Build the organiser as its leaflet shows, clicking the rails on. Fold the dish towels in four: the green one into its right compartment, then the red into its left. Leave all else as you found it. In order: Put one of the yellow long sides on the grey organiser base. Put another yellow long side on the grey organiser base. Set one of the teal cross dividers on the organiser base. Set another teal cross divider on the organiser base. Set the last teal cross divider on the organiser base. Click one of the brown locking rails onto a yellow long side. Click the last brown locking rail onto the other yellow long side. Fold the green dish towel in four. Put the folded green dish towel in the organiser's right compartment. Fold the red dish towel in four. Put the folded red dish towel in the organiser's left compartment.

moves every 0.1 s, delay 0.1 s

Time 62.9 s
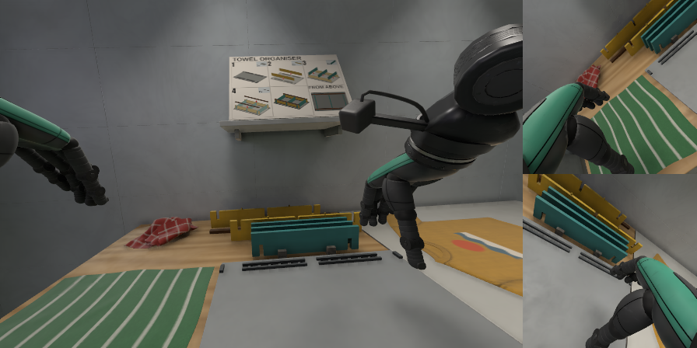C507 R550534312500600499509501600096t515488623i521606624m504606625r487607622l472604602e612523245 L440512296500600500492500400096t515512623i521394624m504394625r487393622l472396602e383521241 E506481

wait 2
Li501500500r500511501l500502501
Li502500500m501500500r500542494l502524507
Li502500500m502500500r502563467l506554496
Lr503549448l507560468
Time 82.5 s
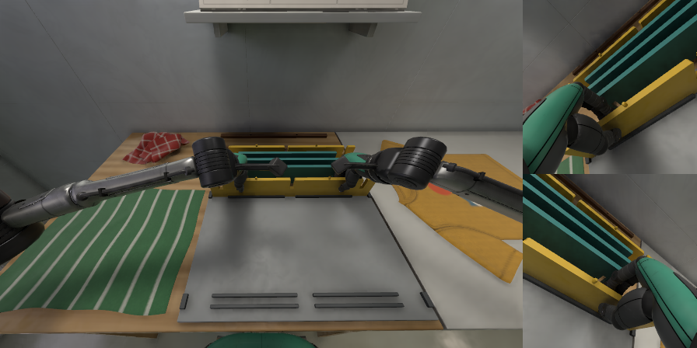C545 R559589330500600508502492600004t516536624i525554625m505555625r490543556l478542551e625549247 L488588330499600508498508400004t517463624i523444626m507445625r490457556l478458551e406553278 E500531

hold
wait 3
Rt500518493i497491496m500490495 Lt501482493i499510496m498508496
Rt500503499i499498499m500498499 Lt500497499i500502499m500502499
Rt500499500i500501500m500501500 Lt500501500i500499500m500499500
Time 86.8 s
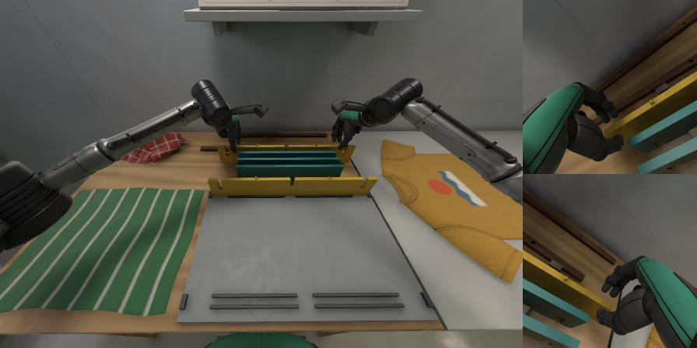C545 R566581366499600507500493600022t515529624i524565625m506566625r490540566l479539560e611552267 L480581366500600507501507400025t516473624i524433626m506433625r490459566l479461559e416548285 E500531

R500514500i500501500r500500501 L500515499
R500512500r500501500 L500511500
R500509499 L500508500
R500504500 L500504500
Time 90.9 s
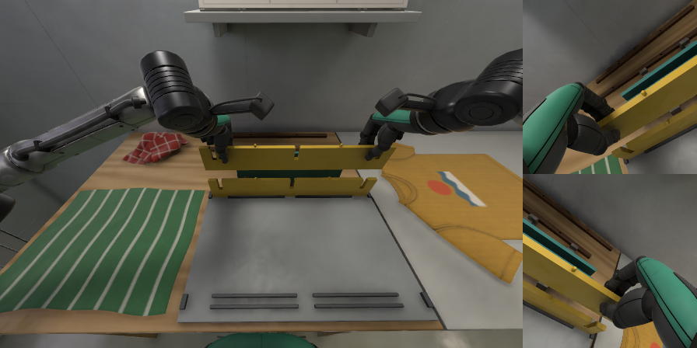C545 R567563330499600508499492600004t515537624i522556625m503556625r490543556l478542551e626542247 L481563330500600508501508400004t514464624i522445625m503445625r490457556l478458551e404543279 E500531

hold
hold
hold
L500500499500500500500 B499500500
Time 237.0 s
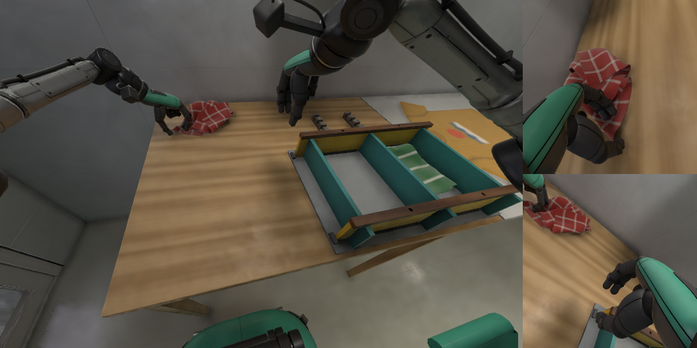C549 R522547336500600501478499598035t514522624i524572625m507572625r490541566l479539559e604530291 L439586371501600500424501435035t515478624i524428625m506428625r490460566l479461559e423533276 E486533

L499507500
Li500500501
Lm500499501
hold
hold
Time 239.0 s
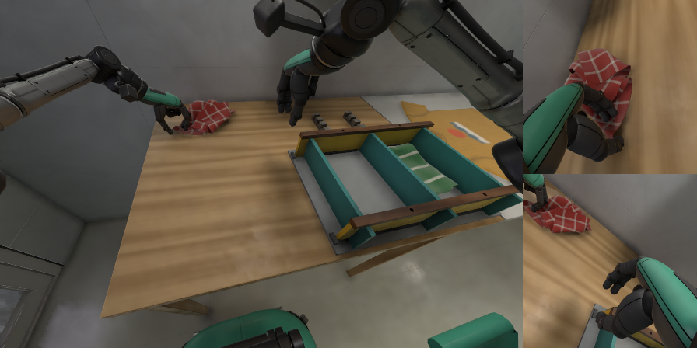C549 R522547336500600500478500598035t514522624i524572625m507572625r490541566l479539559e604530290 L439586371501600500423501436028t515474625i524431626m506431625r490460566l479461559e422532275 E486533

L498505499t500495500i500506500m500505500
Lt500495500i500507500m500505500
Lt500495500i500507500m500505500
Lt500495500i500507500m500505500
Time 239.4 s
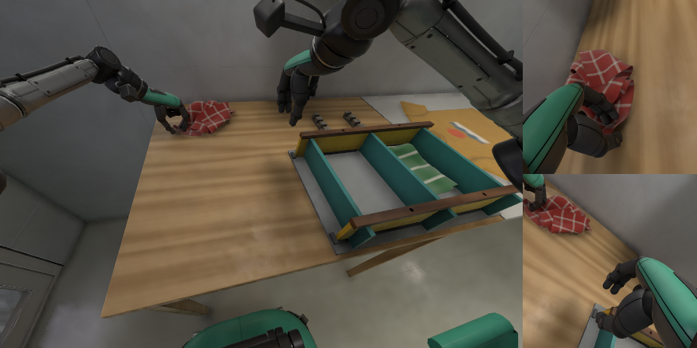C549 R522547336500600500478500598035t514522624i524572625m507572625r490541566l479539559e604530290 L439586371501600500423501436016t515468625i524437626m506437626r490460566l479461559e422532275 E486533

Lt500495500i500507500m500506500
Lt500495500i500508499m500506500
L498504500t499495500i500508499m500506500
Lt499495500i499507499m500506500
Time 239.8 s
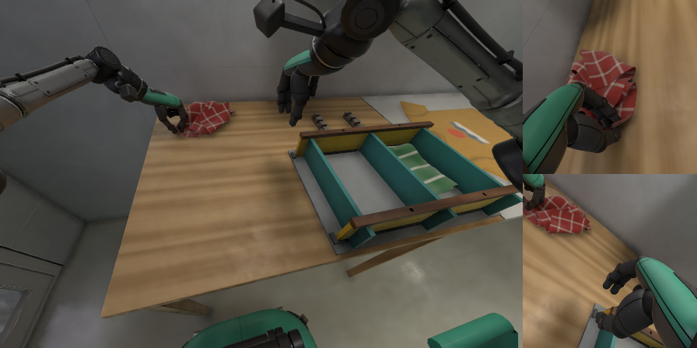C549 R522547336500600500478500598035t514522624i524572625m507572625r490541566l479539559e604530290 L439586371501600500423501436002t516462625i524446626m506444626r490460566l479461559e422532275 E486533

L499504500t499494500i499506499m500506500
Lt499496499i499504499m500502499
L499505499t500490497i498506498m500504498r500499499
Lt500485495i498508497m499506497r500500497l500500497
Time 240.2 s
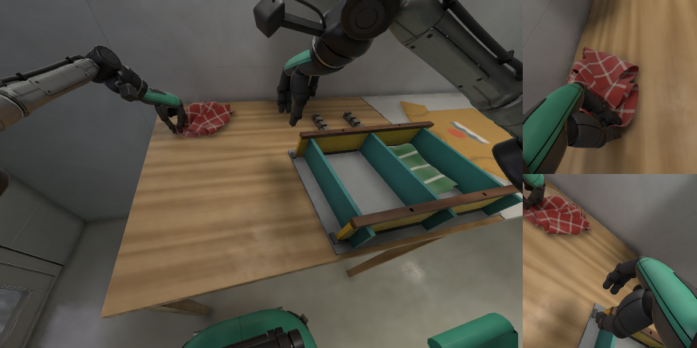C549 R522547336500600500478500598035t514522624i524572625m507572625r490541566l479539559e604530290 L439585371501600500423500436000t516462626i525448626m507447626r490460566l479461559e423532276 E486533

Lt501483494i498509497m499508497
Lr500500497
Lr500500497l501500498
Lr500500497l501499498
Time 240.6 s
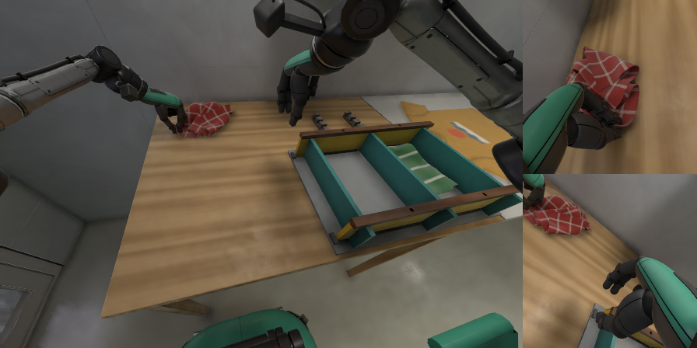C549 R522547336500600500478500598035t514522624i524572625m507572625r490541566l479539559e604530290 L439585371500600500423500436000t516462626i525449626m506448626r490460563l479460557e423532275 E486533

Lr500500497l501499498
L500499499r500500497l500500498
L500496495l500500498
L501490490r500499497l500500498
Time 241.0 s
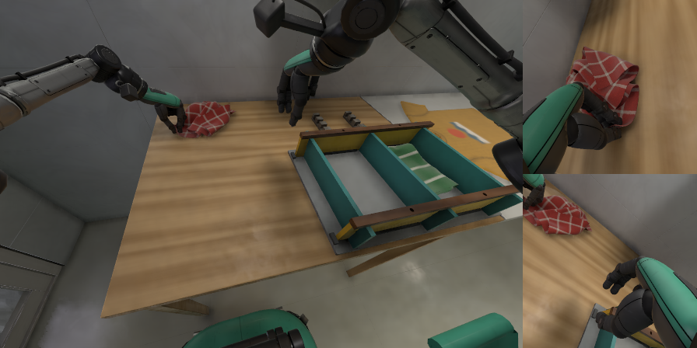C549 R522547336500600500478500598035t514522624i524572625m507572625r490541566l479539559e604530290 L439585370500600499423500436000t516463626i525449626m506448626r490460559l479460554e423532275 E486533

L502481483l500499498
L504476477500499500500
L506480469500495500500r499499499
L508487462500492500500l500499499e459482466
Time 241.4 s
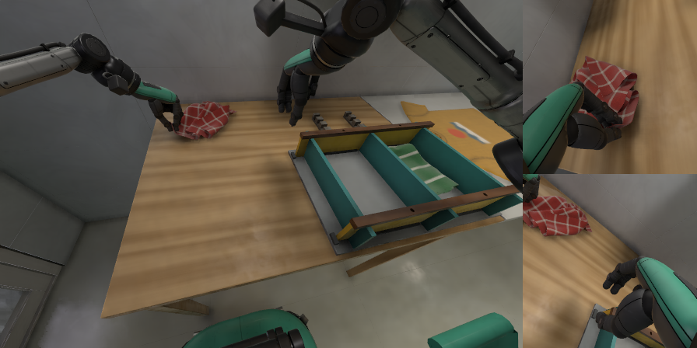C549 R522547336500600500478500598035t514522624i524572625m507572625r490541566l479539559e604530290 L441578363500600500424500435000t516463626i525449626m506448626r490459557l479459552e411528269 E486533

L509494456500489500500r500498499e462482464
L511498453499488499500e468483464
L512501452499488499500
L512500453499488499500
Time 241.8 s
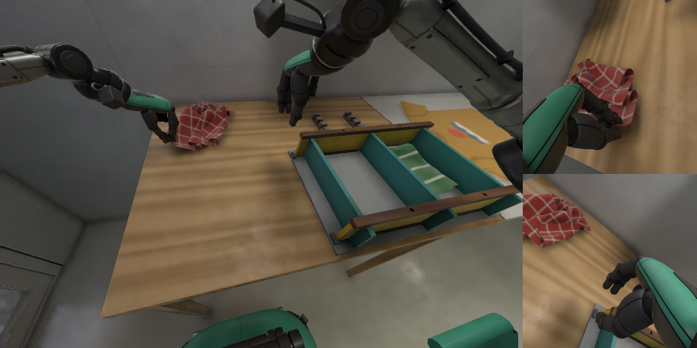C549 R522547336500600500478500598035t514522624i524572625m507572625r490541566l479539559e604530290 L444576345500600500436500423000t516463626i525449626m506448626r490457556l478458551e395520254 E486533

L511500454499488500500r499499500
L511500453499488500500
L511500453499488500500e488493473
L511499454499487500500e489496474
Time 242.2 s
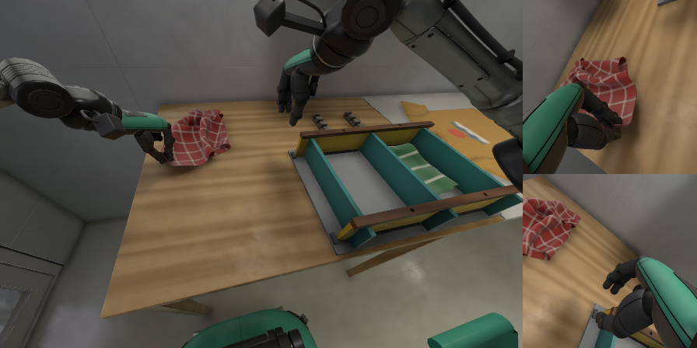C549 R522547336500600500478500598035t514522624i524572625m507572625r490541566l479539559e604530290 L449576326500600501450500413000t516463626i525449626m506448626r490457556l478458551e386517240 E486533

L511499454499487500500e491499476
L510500457499488500500e491501477
L508500465499491500500e495500484
L506501475499494500500t501482494
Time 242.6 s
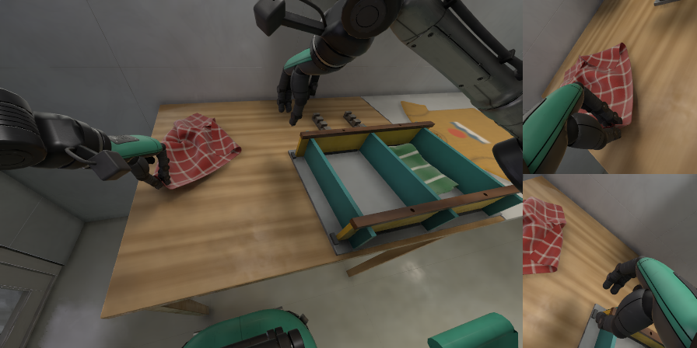C549 R522547336500600500478500598035t514522624i524572625m507572625r490541566l479539559e604530290 L453575308500600501466501406000t516463626i525449626m506448626r490457556l478458551e382516229 E486533

L503501488499497500500
hold
hold
hold
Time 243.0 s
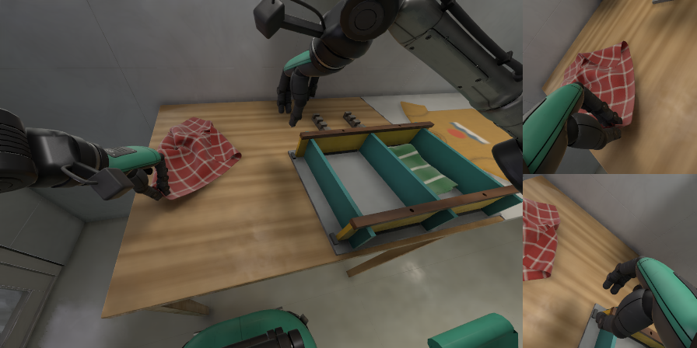C549 R522548336500600500478500598035t514522624i524572625m507572625r490541566l479539559e604530290 L454576303500600500470500405000t515463626i525449626m506448626r490457556l478458551e381516227 E486533

R492501501500504500500
R482503503500508500500
R470505505500513500500 L500500500
R463507507500517500500
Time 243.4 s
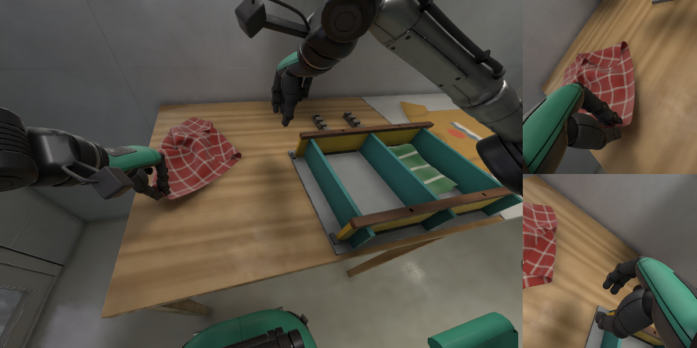C549 R517548337500600500486500599035t514522624i524572625m507572625r490541566l479539559e600530293 L454576303500600500470500405000t515463626i525449626m506448626r490457556l478458551e381516227 E486533

R459508507500519500500
R459507507500519500500e449490520
R459507507500519500500e451481515
R459507507501519500500e452475510
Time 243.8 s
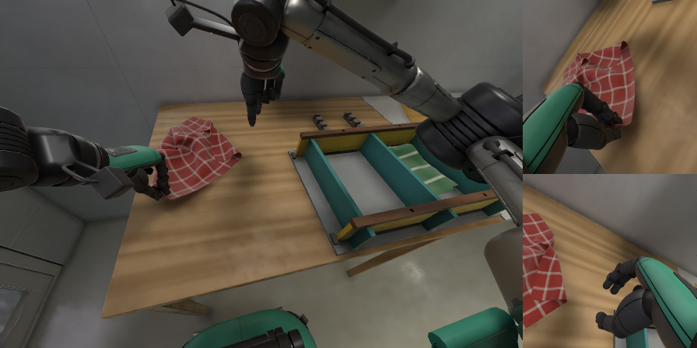C549 R501552340500600500513500599035t514522624i524572625m507572625r490541566l479539559e581529302 L454576303500600500470500405000t515463626i525449626m506448626r490457556l478458551e381516227 E486533

R461509507501519500500e451477506
R464511506500519500500e453479502
R470519505500515501500e461483499
R477526504501510501500e471490498
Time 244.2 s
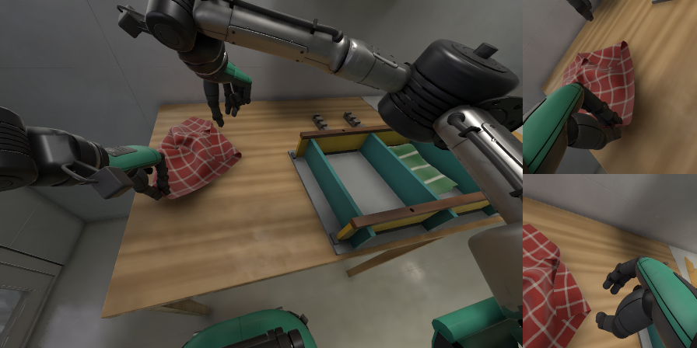C549 R485556343501600499539500592035t514522624i524572625m507572625r490541566l479539559e561519305 L454576303500600500470500405000t515463626i525449626m506448626r490457556l478458551e381516227 E486533

R487533503501505500500e485502499
R494537501500502500500
R498532500
R500524500
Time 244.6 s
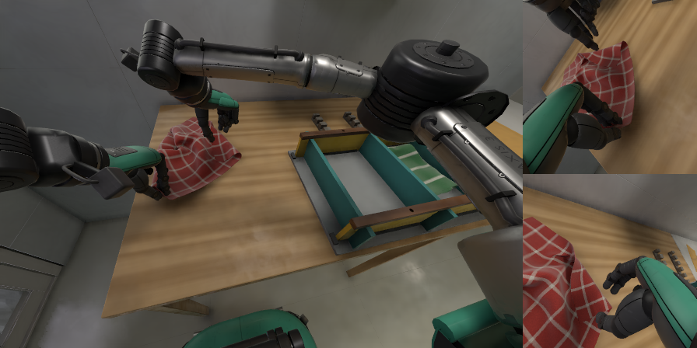C549 R480570344501600500546500589035t514522624i524572625m507572625r490541566l479539559e552520305 L454576303500600500470500405000t515463626i525449626m506448626r490457556l478458551e381516227 E486533

R501512500
R501504500
R500500499
hold
hold
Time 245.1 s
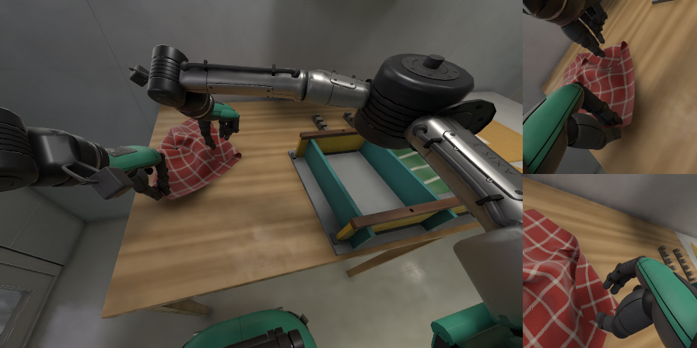C549 R480575344500600500546500589035t514522624i524572625m507572625r490541566l479539559e552523305 L454576303500600500470500405000t515463626i525449626m506448626r490457556l478458551e381516227 E486533

hold
R500502500
R500512499
R500521499501500500500
R500525499
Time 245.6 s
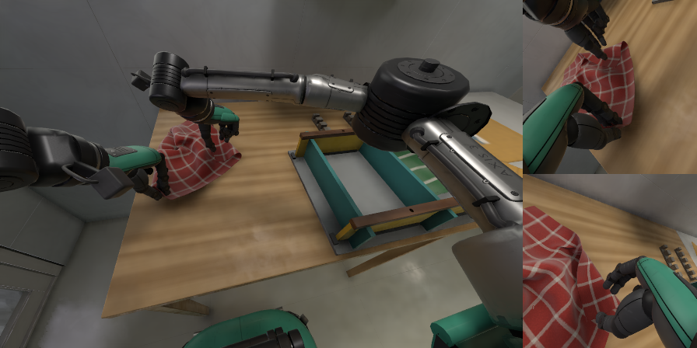C549 R480578344500600500546500589035t514522624i524572625m507572625r490541566l479539559e552524306 L454576303500600500470500405000t515463626i525449626m506448626r490457556l478458551e381516227 E486533

R500524499501500500500
R500519499
R500513500
R500507500
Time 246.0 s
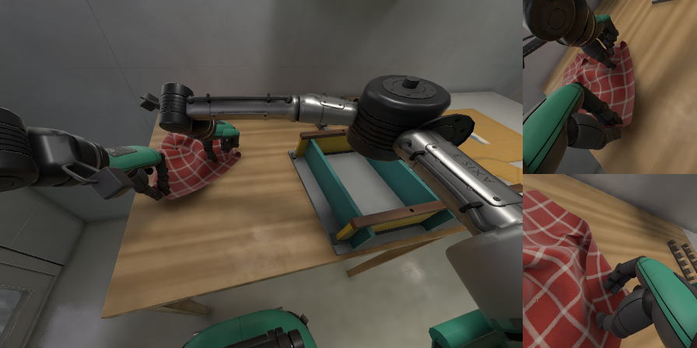C549 R480587344501600501546498589035t514522624i524572625m507572625r490541566l479539559e552529306 L454576303500600500470500405000t515463626i525449626m506448626r490457556l478458551e381516227 E486533

R500507500
R500506500t501499501
R500505500t502499501
hold
Ri500500501
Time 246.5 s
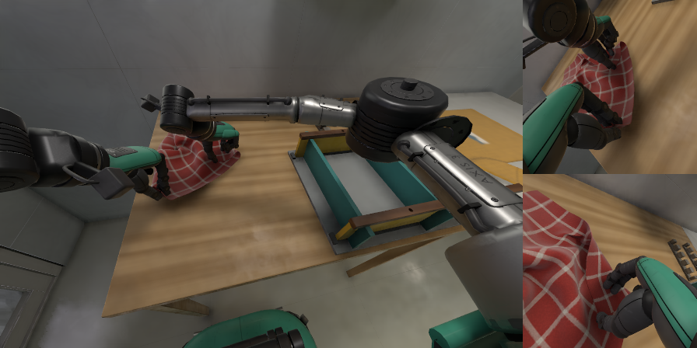C549 R479587344500600501546499589035t514522624i524572625m507572625r490541566l479539559e551530306 L454576304500600500470500405000t515463626i525449626m506448626r490457556l478458551e381517227 E486533

Rt503498501m499500501
hold
R501505500
R501504500
R501504501499500500500t502503500i500494499m500496500
R501504502t501505500i500493500m501495500
R501503502m501495500
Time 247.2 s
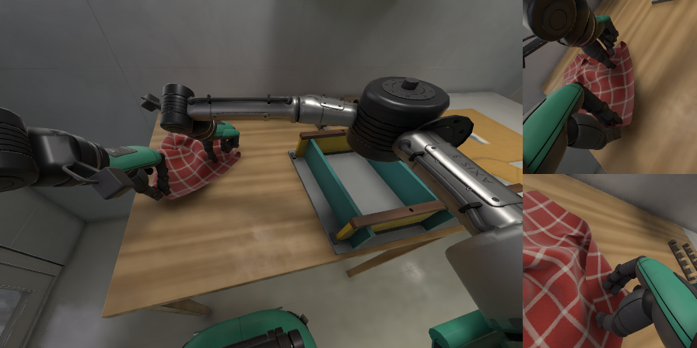C549 R480587344500600501545499589034t514522625i524571626m506571625r490541566l479539559e552529306 L454576303500600500470500405000t515463626i525449626m506448626r490457556l478458551e381516227 E486533

R502503503t501506500i500494500m500495500
R502504503t500505500i500493500m500495500
R502504503t500506500i500493500m500495500
R502504503t500506500i500493500m500495500
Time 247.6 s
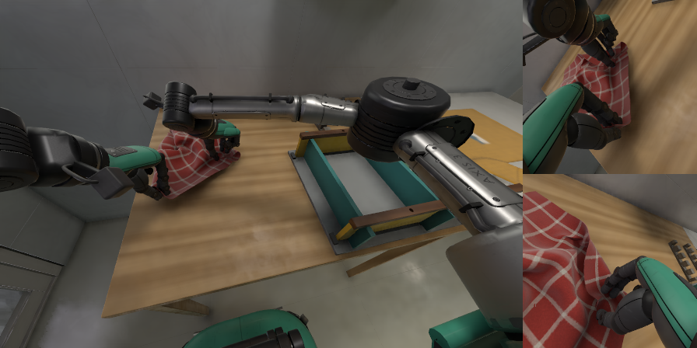C549 R480587345500600501545499589022t515526625i524563626m506564625r490541566l479539559e552530306 L454576303500600500470500405000t515463626i525449626m506448626r490457556l478458551e381516227 E486533

R502504503t500507499i500493499m500495500
R503504504t500507499i500492499m500495500
R503504504t500508499i500493499m500495500
R503503504t500502500i500494500m500495500
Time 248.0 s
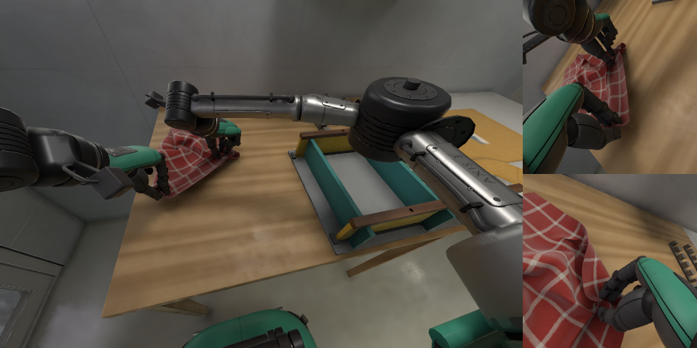C549 R481587347500600501545499589011t515531625i524554626m506558625r490541566l479539559e553530306 L454576303500600500470500405000t515463626i525449626m506448626r490457556l478458551e381516227 E486533

R503504504i500495499m500495500
R503504504m500495500
Rm500495500
Rt501507499
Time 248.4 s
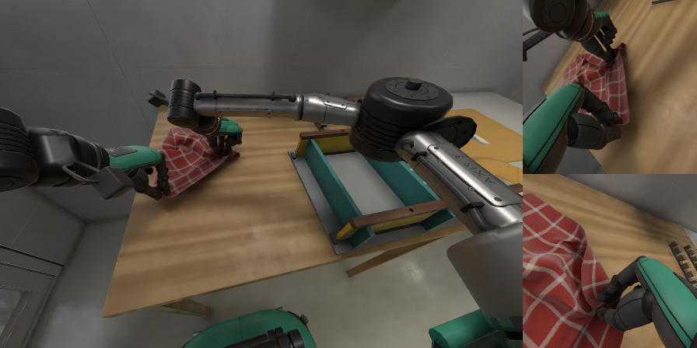C549 R481587348500600501545500589006t514528626i524548625m506552626r490541566l479539559e553530306 L454576304500600500470500405000t515463626i525449626m506448626r490457556l478458551e381516227 E486533

R501504501t501512498i499500500m500498499
Rt502517496i498497499m499497498r500500497l500500498
Rt502519495i498495498m499496497
Rr500500497l501500497
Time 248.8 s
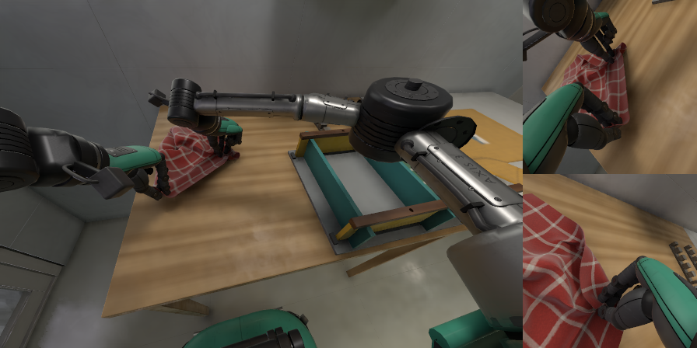C549 R481587348500600500545500589000t515534625i523548625m506548624r490541564l479539558e553530306 L454576304500600500470500405000t515463626i525449626m506448626r490457556l478458551e381516227 E486533

R501499501500500500500m500497498r500500497
R504495502l501501498
R509489505500500499500r500500497l500500498
R514481507l500500498
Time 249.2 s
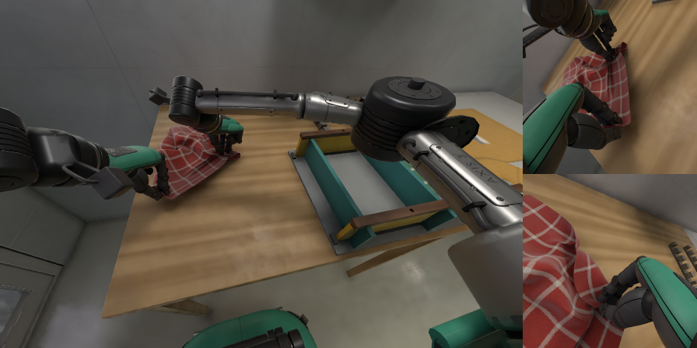C549 R482586348500600500545500589000t515536625i524548625m506548624r490540561l479540555e554529306 L454576303500600500470500405000t515463626i525449626m506448626r490457556l478458551e381516227 E486533

R517475508501499500500r500501497l500500498
R518479508501495500500l500501498
R518487509500490500500r500501498l500501498
R517495509499486500500r499501498
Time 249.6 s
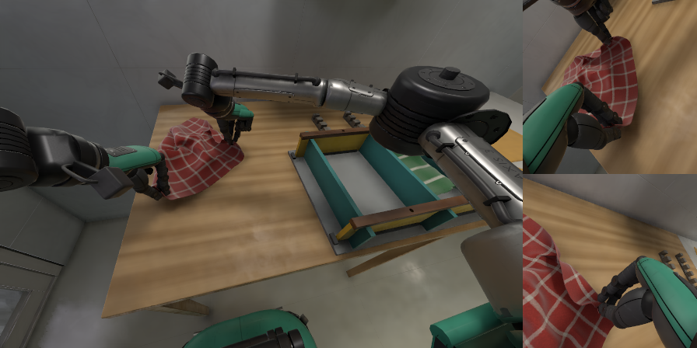C549 R489578352500600501541499591000t515536625i524548625m506548624r490541558l479540553e560526306 L454576303500600500470500405000t515463626i525449626m506448626r490457556l478458551e381516227 E486533

R516499508500482499500l500501499e528496497
R516502508500481499500r500501499e528498496
R516504508500481500500r500501499e530501494
R515506508500481500500e529503493
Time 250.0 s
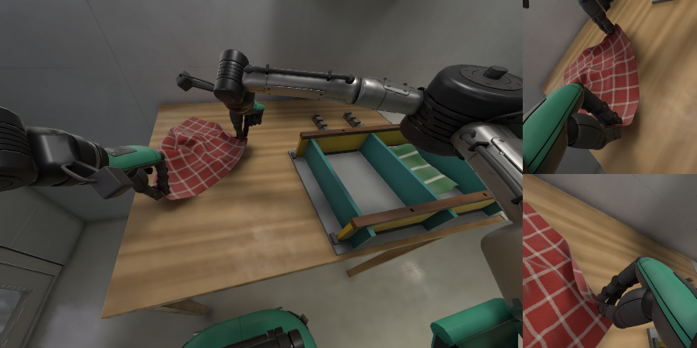C549 R496577355501600501517499599000t515536625i524548625m506548624r490542556l478542551e572524305 L454576303500600500470500405000t515463626i525449626m506448626r490457556l478458551e381516227 E486533

R515507507500482500500
R514511507500488500500
R513513507500494500500
R511513506
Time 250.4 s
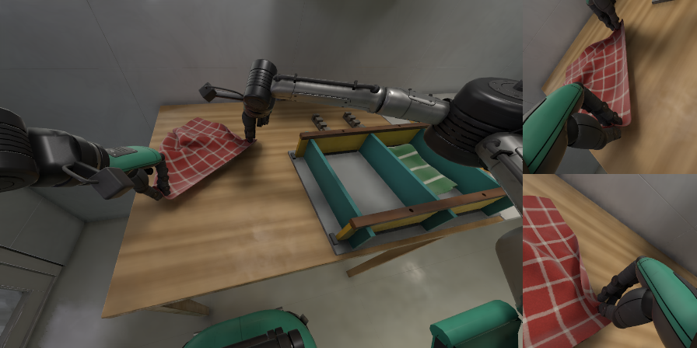C549 R502581359501600501496499600000t515536625i524548625m506548624r490543556l478542551e582526302 L454576303500600500470500405000t515463626i525449626m506448626r490457556l478458551e381516227 E486533

R508509504t501512496i498495498
R504505502t500505498i500503500m500504500r500499502l500500501
Rt500493499i502515501m500516501r500499504l501499503
Rt499486500i501520501m500522501r500498508l501498505
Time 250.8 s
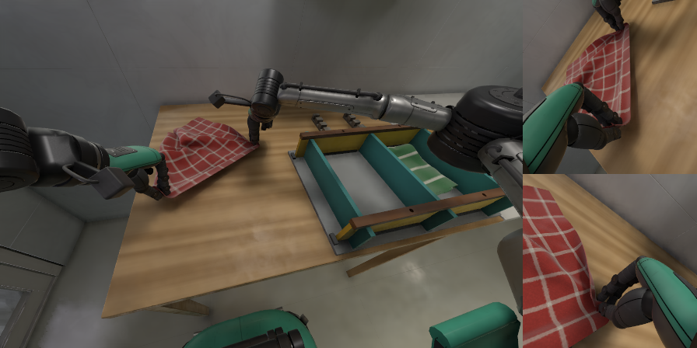C549 R504585360501600501495499600000t515537624i524550625m506551624r490542557l478542552e584528301 L454576303500600500470500405000t515463626i525449626m506448626r490457556l478458551e381516227 E486533

Rt500484501i501518500m500518501
Ri498512499r500500504
Rt500497500i498505500r500500502l500500502
Rm500501500r500500502
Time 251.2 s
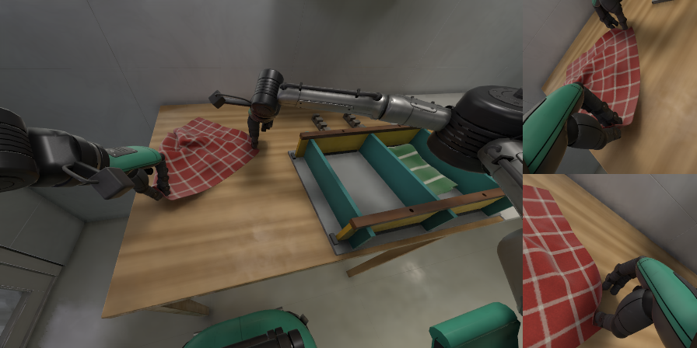C549 R504585360501600501495499600035t515522624i524571625m506572625r490541564l479540556e584528301 L454576303500600500470500405000t515463626i525449626m506448626r490457556l478458551e381516227 E486533

Rl500500502
hold
hold
Rl500499501
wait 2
R500493500
R500486500
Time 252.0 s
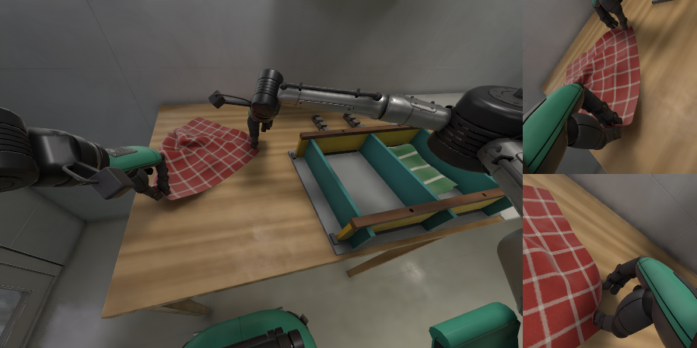C549 R504585360501600501495499600035t515522624i523572626m506572625r490540566l478539560e584528301 L454576303500600500470500405000t515463626i525449626m506448626r490457556l478458551e381516227 E486533

R499480500500498500500
R497480500500494500500
R496486501500489500500
R497494501500485500500e507496497
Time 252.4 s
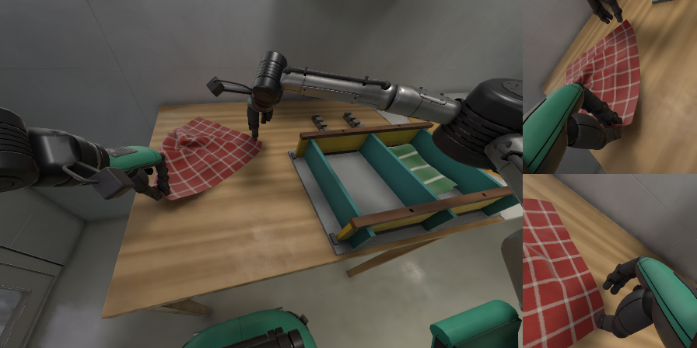C549 R504577360501600501489499599035t515522624i523572626m506572625r490540566l478539560e585526301 L454576303500600500470500405000t515463626i525449626m506448626r490457556l478458551e381516227 E486533

R498498501500482501500
R498498501500481501500
R497499501500482500500
R497499501500482500500
